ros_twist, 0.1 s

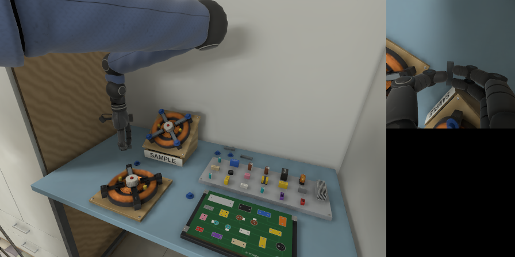R 644 17 76, 2 -1 -100, 74 68 1, 7, tips 0 -17 159, 15 13 160, -15 13 160. Base. Camera 87 -697 583, 76 48 -44, 54 -84 1

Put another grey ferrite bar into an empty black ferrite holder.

twist: {linear: {x: -0.129, y: -0.207, z: 0.011}, angular: {x: 0.00, y: 0.01, z: 0.23}}
gripper: {position: 0.000}
thumb: {thumb_x: 0.000, thumb_y: 0.000, thumb_z: 0.000}
index: {index_x: 0.000, index_y: 0.000, index_z: 0.000}
middle: {middle_x: 0.000, middle_y: 0.000, middle_z: 0.000}
cmd_vel: {linear: {x: 0.000, y: 0.000}, angular: {z: 0.00}}
